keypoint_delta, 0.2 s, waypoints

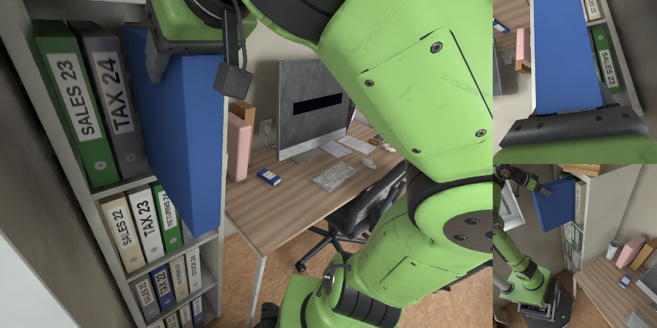R -86 80 336, -44 67 60, -81 -1 -59, 59. Camera 726, 4 57 82, 100 -8 0

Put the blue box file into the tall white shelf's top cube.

R481499526491498496506499508
